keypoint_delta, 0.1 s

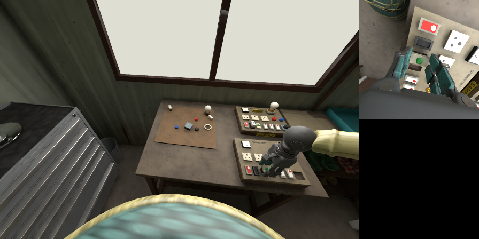R 408 599 279, 0 100 1, 10 -1 100, 44. Base. Camera 691, 0 71 71, 100 0 0

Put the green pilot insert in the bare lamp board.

R501503500501500512499500488
